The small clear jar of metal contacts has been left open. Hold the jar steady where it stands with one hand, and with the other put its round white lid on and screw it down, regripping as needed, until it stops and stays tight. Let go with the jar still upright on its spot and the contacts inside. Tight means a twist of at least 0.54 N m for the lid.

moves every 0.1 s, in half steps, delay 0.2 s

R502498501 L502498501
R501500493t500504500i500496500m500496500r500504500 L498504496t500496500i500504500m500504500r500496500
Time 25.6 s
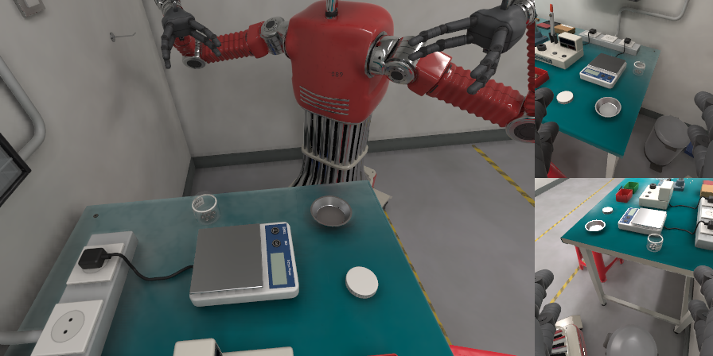C542 R446564457538550422410501457126t518426647i518574647m482574647r482426647e421596557 L583555388414539468461491592126t518574647i518426647m482426647r482574647e669606412

R502506481498500499500t500507500i500493500m500493500r500507500 L493514487500498500500t500493500i500508500m500508500r500492500
R503518454494500498500t500510500i500490500m500490500r500510500 L480534467501494498500t500490500i500510500m500510500r500490500
R503530428492502497500t500510500i500490500m500490500r500510500 L470556448502490494500t500490500i500510500m500510500r500490500
R504538411491502495500t500509500i500490500m500490500r500510500 L462570435502486494500t500491500i500510500m500510500r500490500
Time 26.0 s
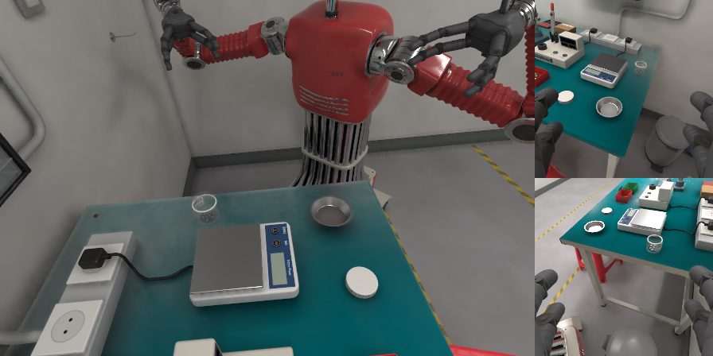C542 R446566452538549422410501457117t518433647i518566647m482566647r482434647e421597554 L581559385415540466460490591117t518567647i518434647m482434647r482566647e669607413

R504542404490502497500t500507500i500496500m500496500r500504500 L459572429504484495500t500493500i500504500m500504500r500496500
R505542407490502497500i500496500m500496500r500504500 L456568430504482495500i500504500m500504500r500496500e508490509
R505542407490504497500t500497500i500494500m500494500r500506500 L454568429503480492500t500502501i500507501m500507501r500493501
R505544407490504497500t500507501i500480500m500480500r500520500 L454564426505478491500t500493501i500521500m500521500r500479500
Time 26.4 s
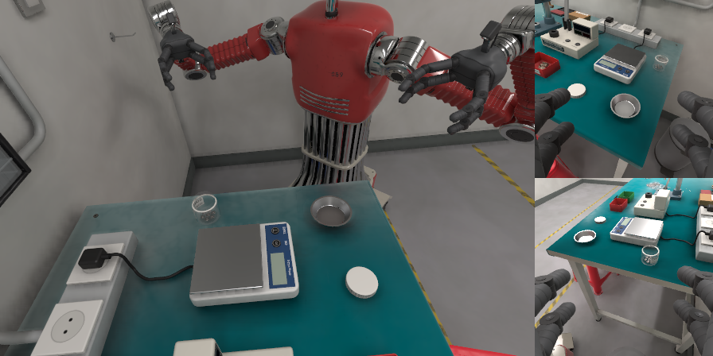C542 R446573435538544419410500457099t518443647i518558647m482558647r482442647e421603544 L574572372419544460452490587100t518557647i518442647m482442647r482558647e669609416

R506546408490502497500t500499500i500500499m500500499r500500499 L453560424505476491500t500501500i500500499m500500499r500500499
R505546410491502495500t500501500i500502500m500502500r500498500 L448556424505474491500t500499499i500498499m500498499r500502499
R506548411491504495500t500498499i500510500m500510500r500490500 L447552422504470488500i500490499m500490499r500510499
R506550411491504498500i500505500m500505500r500495500 L445546421506468487500i500495500m500495500r500505500
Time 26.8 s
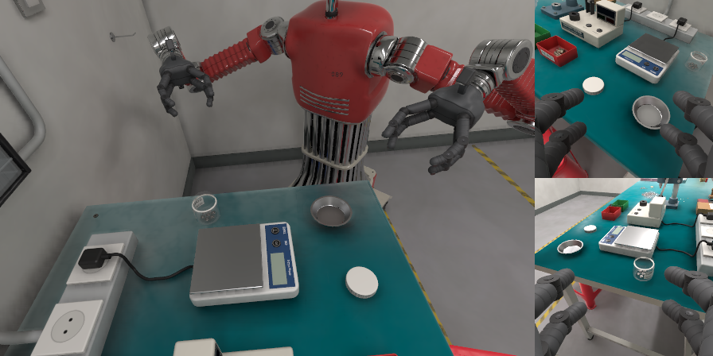C542 R447583416539537416409500458088t518445648i518549647m482549647r482451647e423611531 L564586356429550450438490578088t518555648i518452647m482452647r482548647e670602412

R506552411491502498500 L442538421506464487500
R506552415492502497500 L443532427507464488500
R510558416492502497500 L443526430507462485500
R511562422492502497500 L448530431507464485500
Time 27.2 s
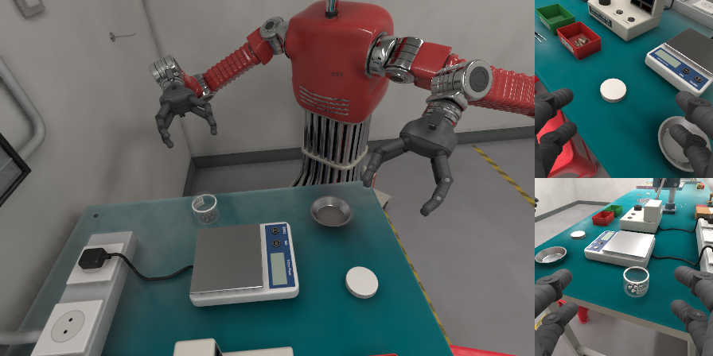C542 R449593397538531413409500460096t518444647i518556647m482556647r482444647e428618519 L553596340447559439422494562096t518556647i518444647m482444647r482556647e663586398

R513566426494502498500 L449540432506466487500e401426435
R512560443496502499500 L459544442505474491500
R510542465 L474536465
R506520487 L491516485500496500500
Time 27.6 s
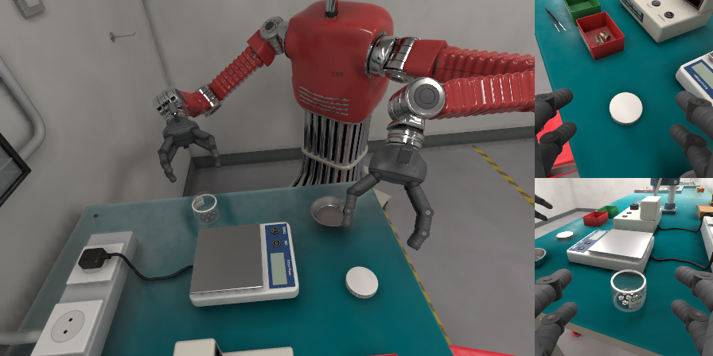C542 R451609380538527412408501460096t518444647i518556647m482556647r482444647e437626506 L542606324471567432408500540096t518556647i518444647m482444647r482556647e640564380

L500506497
hold
hold
L502496501
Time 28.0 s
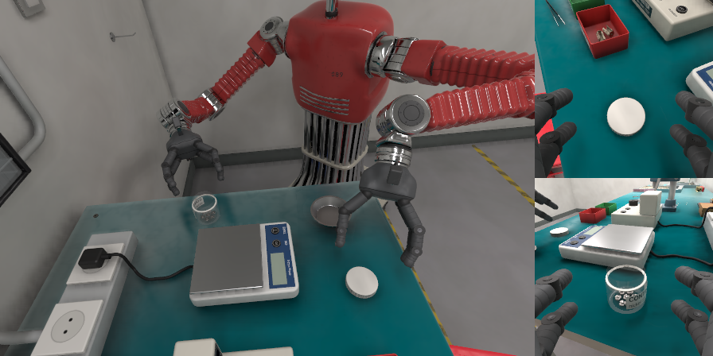C542 R451612378538526411408500461096t518444647i518556647m482556647r482444647e438628505 L541609322472567432408500538096t518556647i518444647m482444647r482556647e638564379

hold
hold
R500494503 L502494501
hold
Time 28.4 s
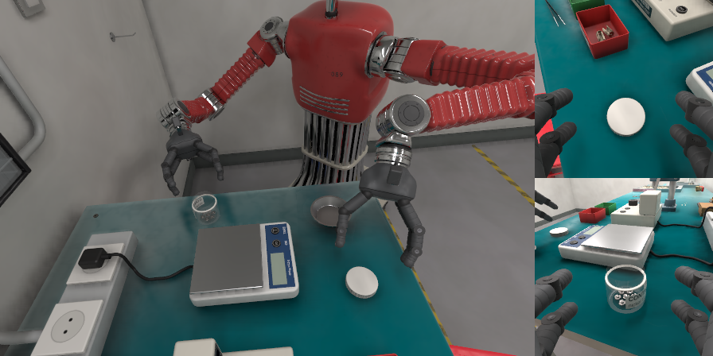C542 R451612378538526411408500461096t518444647i518556647m482556647r482444647e438628505 L541609322472567431408500538096t518556647i518444647m482444647r482556647e638564379

R502494501 L502494501
hold
hold
hold
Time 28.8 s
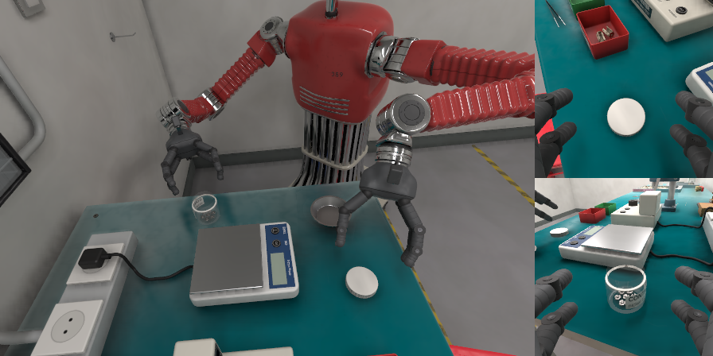C542 R451611378538526411408500461096t518444647i518556647m482556647r482444647e438628505 L541608322472567431408500538096t518556647i518444647m482444647r482556647e638564379

L502496501
L504494501
L508494499498500499500
L514492496
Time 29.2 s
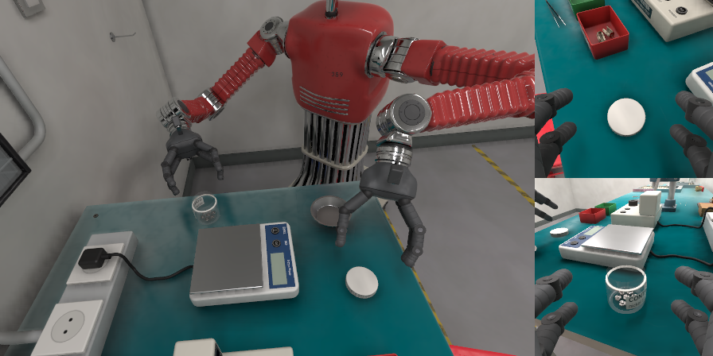C542 R451611378538526411408500461096t518444647i518556647m482556647r482444647e438628505 L541608322472567431408500538096t518556647i518444647m482444647r482556647e638564379

L516492492498498499500
L520490490498498499500e509494507
L523490490498498499500e511492509
L526488490498498499500e515498510
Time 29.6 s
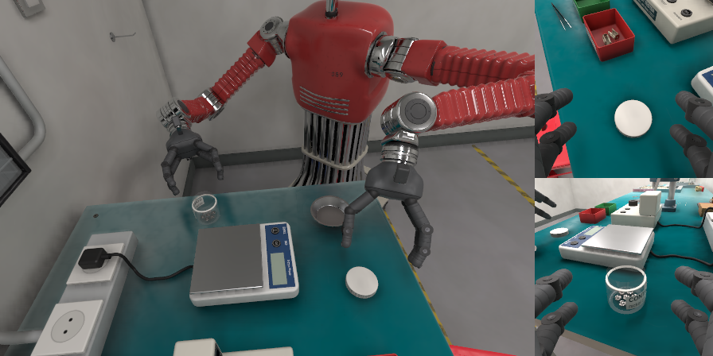C542 R451611378538526411408500461096t518444647i518556647m482556647r482444647e438628505 L544607321473567431407501537096t518556647i518444647m482444647r482556647e640564380

L530488491497498498500e517500511
L531490489498498496500e517500511
L533488488500496497500e519498512
L536488487500496497500e520498513
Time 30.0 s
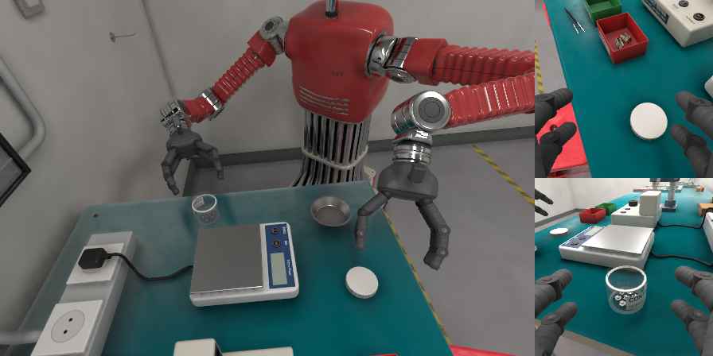C542 R451611378538526411408500461096t518444647i518556647m482556647r482444647e438628505 L549605318475566429407503536096t518556647i518444647m482444647r482556647e643563382

L537488488e522504515
L539492490498498499500e523506516
L539494490e523510516
L537494491500498500500e523512516
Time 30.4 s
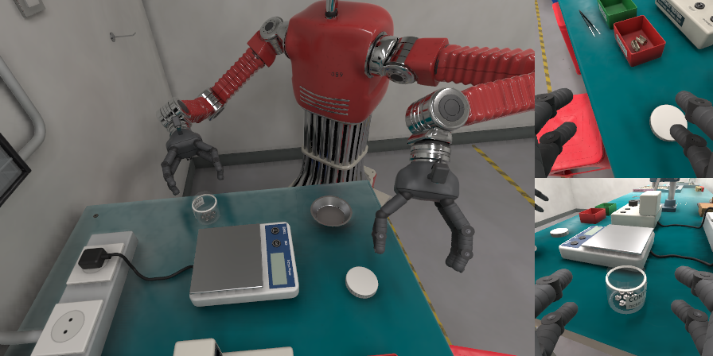C542 R451611378538526411408500461096t518444647i518556647m482556647r482444647e438628505 L558604315477566429406505534096t518556647i518444647m482444647r482556647e648564385

L536498490501498498500e520514513
L533500490e520516513
L529502495503500500500e519520512
L525504497503502500500e519522512
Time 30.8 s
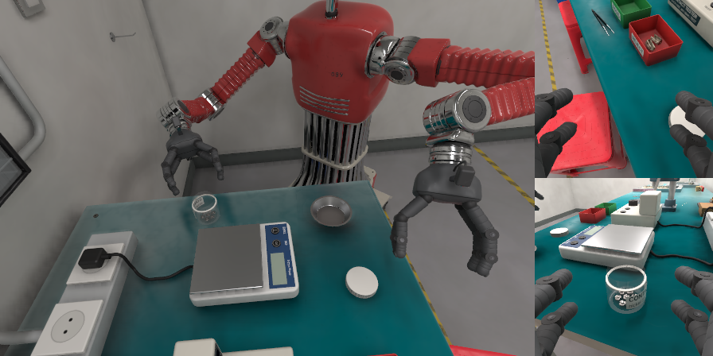C542 R451611378538526411408500461096t518444647i518556647m482556647r482444647e438628505 L565604313478567429406505533096t518556647i518444647m482444647r482556647e653567388

L521506496502502501500e514522511
L516506500503504502500e511524511
L512508501503506502500e508526509
L504510501503506502500e505528504
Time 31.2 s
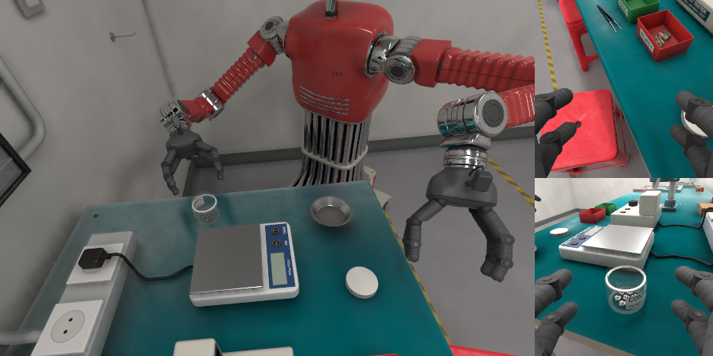C542 R451611378538526411408500461096t518444647i518556647m482556647r482444647e438628505 L569605312476568430407503536096t518556647i518444647m482444647r482556647e656572391

L499510502503506502500
L493512505503508502500e500526500
Re498500499 L486508504503510502500e498528499
L482508506503512502500e492530494
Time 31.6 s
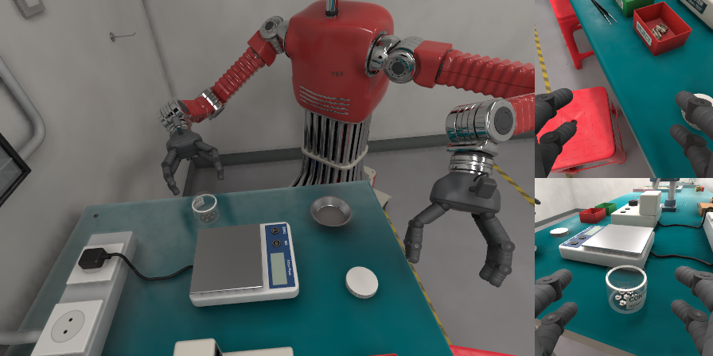C542 R451611378538526411408500461096t518444647i518556647m482556647r482444647e438627505 L569608312472569433408501539096t518556647i518444647m482444647r482556647e657576391

L474506507500514503500e491530493
L467508510500514503500e487532490
L467508510500514503500e487524490
L468498508500514503500e487518490
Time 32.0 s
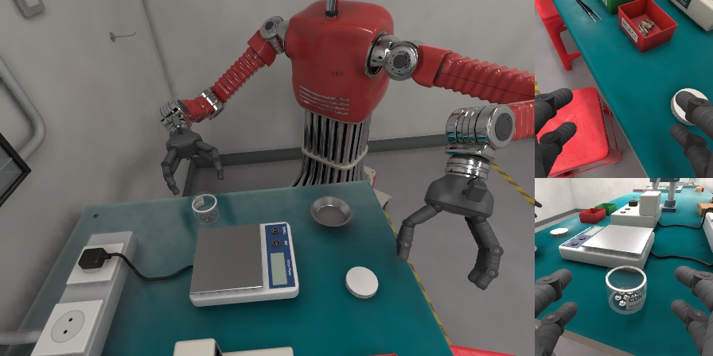C542 R451611378538526411408500461096t518444647i518556647m482556647r482444647e438628505 L564611314465569437412499548096t518556647i518444647m482444647r482556647e655584390

L467500510500514503500e486516489
L464498510500514503500e480516487
L464496510499514502500e480516487
L466494511497512500500e481512488
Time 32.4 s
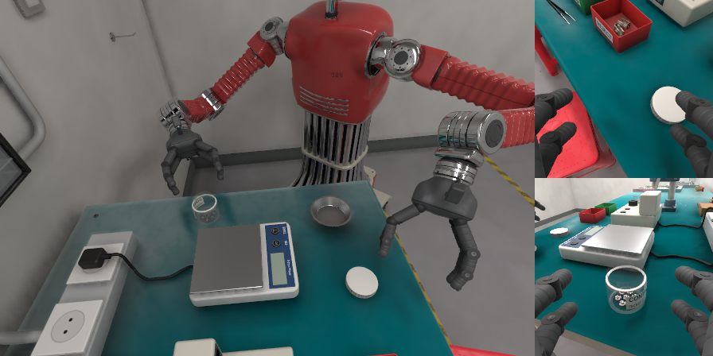C542 R451611378538526411408500461096t518444647i518556647m482556647r482444647e438628505 L557611315459569440417498555096t518556647i518444647m482444647r482556647e653586388

L467496510497512500500e486506489
L467492510499512502500e486504489
L471492511499510502500e487502490
L474492510497510500500e486504492
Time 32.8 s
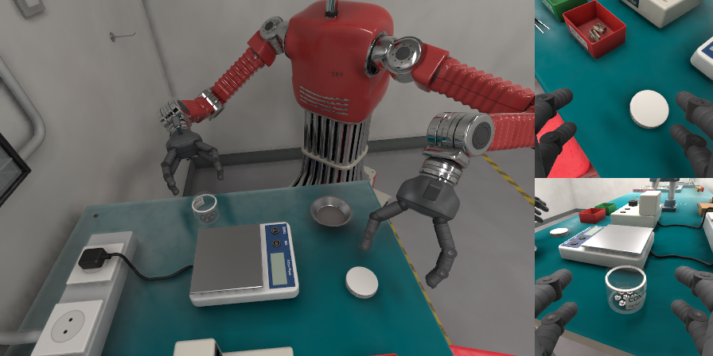C542 R452611378538526411408500461096t518444647i518556647m482556647r482444647e438628505 L549611318453568444423498563096t518556647i518444647m482444647r482556647e649589385

L477492510497510500500e486504492
L479492507498508499500e491502493
L483492505498506499500
L486492504
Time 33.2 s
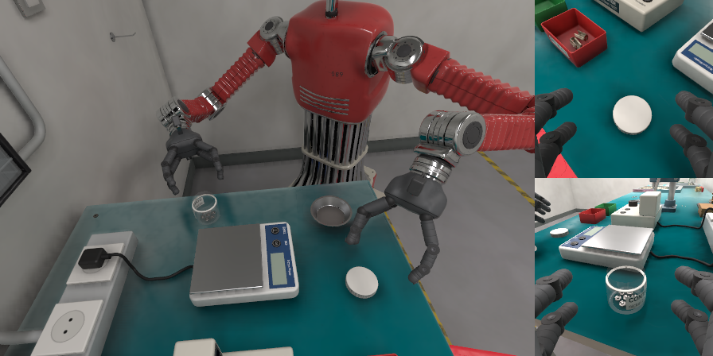C542 R451611378538526411408500461096t518444647i518556647m482556647r482444647e438627505 L544610319449567446427499568096t518556647i518444647m482444647r482556647e647590384

L491494505499504502500
L493494505
L498496503
hold
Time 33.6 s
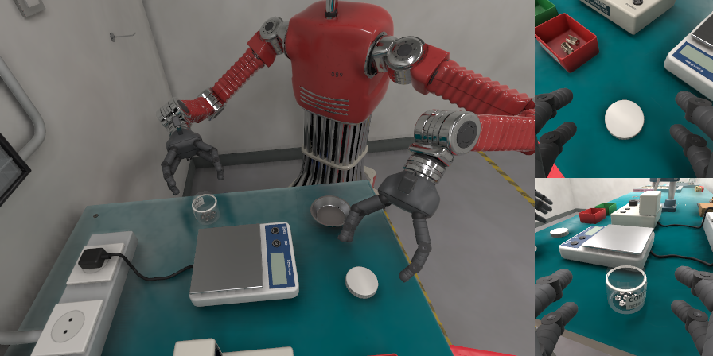C542 R451611378538526411408500461096t518444647i518556647m482556647r482444647e438628505 L541609320448567447429500570096t518556647i518444647m482444647r482556647e645591382

hold
hold
hold
R502502497t500506500i500498500m500498500r500502500 L497502498t500493500i500503500m500503500r500497500
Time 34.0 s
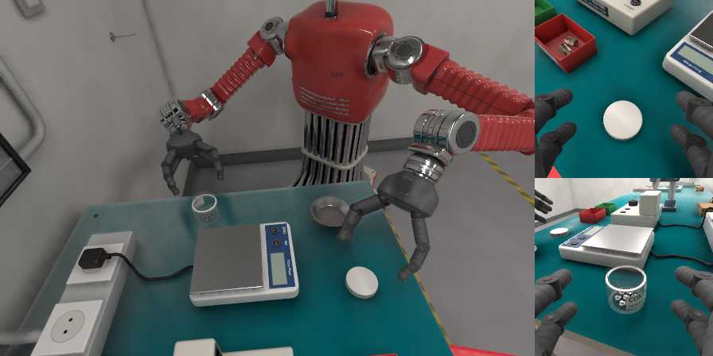C542 R451611378538526411408500461096t518444647i518556647m482556647r482444647e438628505 L541609320448567447429500570096t518556647i518444647m482444647r482556647e645591382

R505510491t500508500i500494500m500494500r500506500 L495508493t500492500i500507500m500507500r500494500
R506520482t500506500i500491500m500491500r500509500 L489518489t500494500i500510500m500510500r500490500
R510528475t500502500i500496500m500496500r500504500 L485524483t500499500i500505500m500505500r500495500
R512530471i500496500m500496500r500504500 L484530485i500505500m500505500r500495500
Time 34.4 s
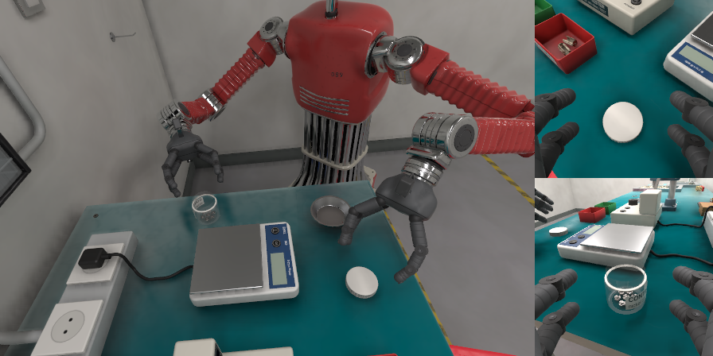C542 R452613376538526411408500461086t518450647i518553647m482553647r482447647e439628505 L540610319448567447429500570085t518549647i518448647m482448647r482552647e644591382

R514528470i500496500m500496500r500504500 L487532487i500503500m500503500r500497500
R515524468t500501500 L491534493498502499500t500498500r500497500
R515522468t500503500r500502500 L495536493t500496500
R513516474i500495500m500495500r500505500 L497528498500500500500t500499500i500502500m500502500r500498500
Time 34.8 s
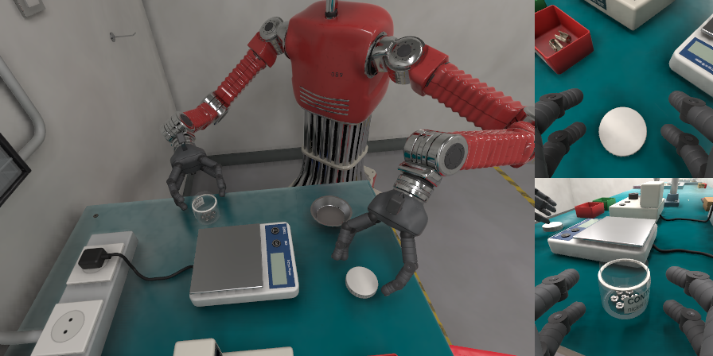C542 R454619370538526411408500461080t518451647i518547647m482547647r482453647e442630500 L537617316448567447429500570080t518550647i518454647m482454647r482546647e641595381

R509506482t500509500i500487499m500487499r500514499 L500518500t500495500i500509500m500509500r500491500
R505500491t500501500i500501500m500501500r500499500 Lt500500499i500501500m500501500r500499500
Rr500496500 Lt500498500i500501500m500501500r500499500
Rt500497500 L502498501i500496500m500496500r500504500
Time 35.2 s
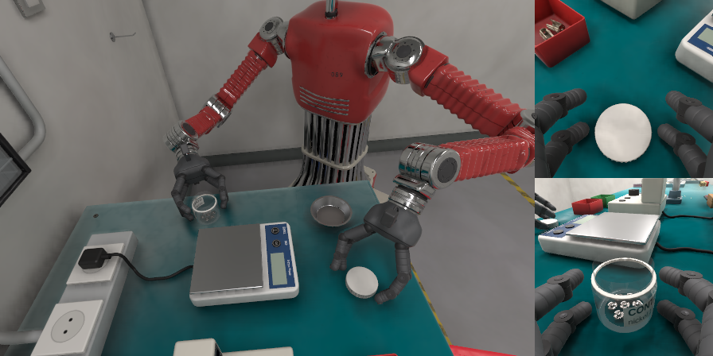C542 R456623365538526411408500461066t518457647i518539647m482539647r482462647e445630496 L536623315448567447429500571071t518545647i518459647m482459647r482541647e640597381

hold
hold
Rr500499500 Lm500498500r500503500
Rt500503500i500497500m500497500r500503500 Lt500497500i500504500m500503500r500497500
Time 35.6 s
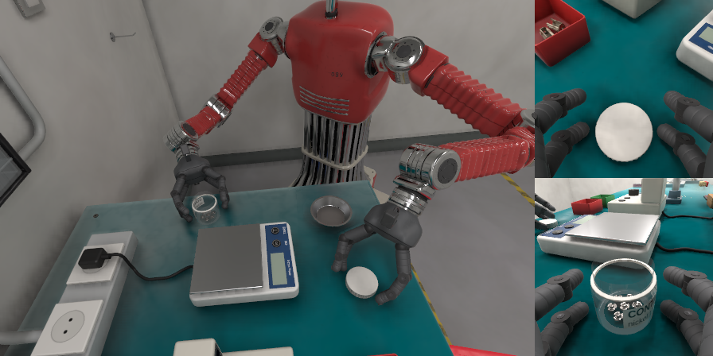C542 R456623365538526411408500461075t518455647i518545647m482545647r482455647e446630495 L536623315448567447429500571073t518545647i518456647m482457647r482543647e640597381

Rt500507500i500493500m500493500r500507500 Lt500493500i500507500m500507500r500493500
Rt500510500i500490500m500490500r500510500 Lt500490500i500510500m500511500r500489500
Rt500511500i500489500m500488500r500512500 Lt500489500i500511500m500512500r500488500
Rt500502499i500496499m500496499r500504499 Lt500496499i500505499m500505499r500495499
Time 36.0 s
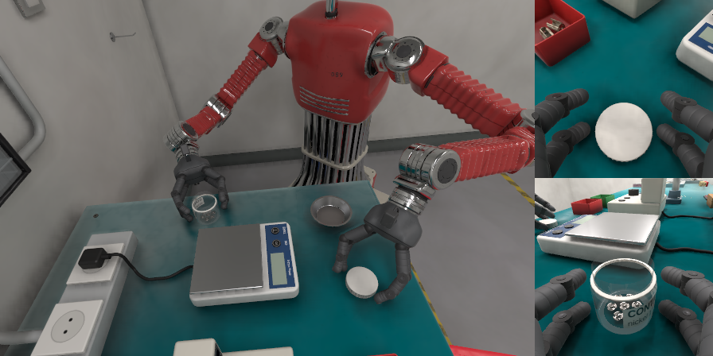C542 R456623365538526411408500461063t518461647i518540647m482540647r482461647e445630495 L536623315448567447429500571061t518538647i518462647m482461647r482539647e640597381

Rt500510498i500485497m500484497r500515497 Lt500489497i500517496m500517496r500483496
Rt500520495i500472492m500471492r500528492 Lt500482494i500527491m500529491r500471491
Rt500527492i500464488m500463487r500536488 Lt500478493i500531488m500536488r500464488
Lt500489497i500517495m500531491r500469491
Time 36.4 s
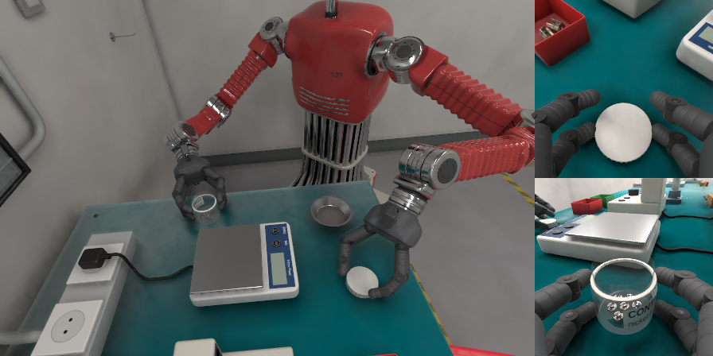C542 R456623365538526411408500461052t519466646i518534646m482535646r482466646e445630495 L536623315448567447429500571029t518524644i518480643m482466646r482534646e640597381

R502498501 Lt500514505i500480507m500504501r500496501
Lr500495501
Rt499524493 Lm500505501
Lt500504501m500507500r500493500
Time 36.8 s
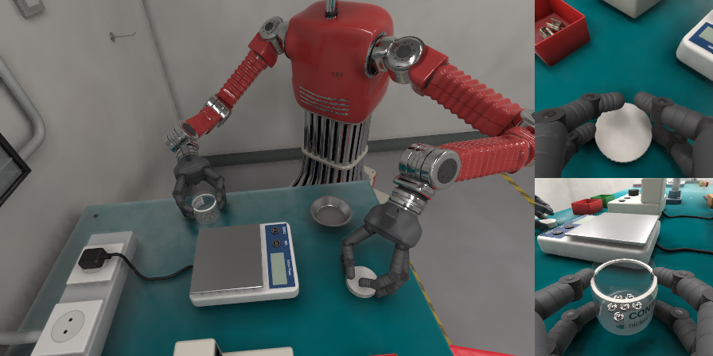C542 R456623365538526411408500461050t519467646i518533646m482534646r482467646e445630495 L536623315448567447429500571031t518526645i518480645m482466647r482534647e640597381

Lm500508500r500492500
Lm500509499r500491499
Lm500510498
Lr500490498
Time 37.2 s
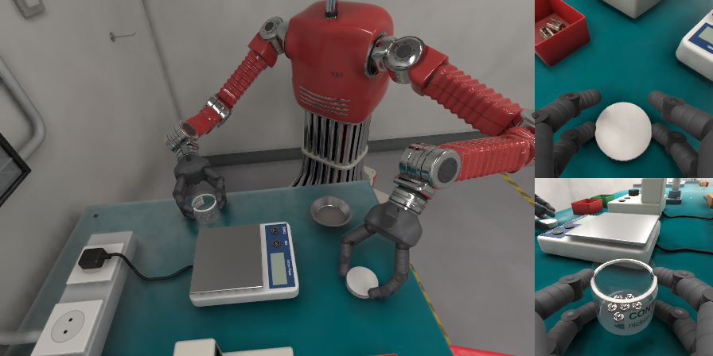C542 R456623365538526411408500461050t519467646i518533646m482534646r482467646e445630495 L536623315448567447429500571043t518530646i518471646m482466648r482534648e640597381

Lm500511498r500489498
Lm500512498r500488498
Lm500513497r500487497
L499492502r500486497
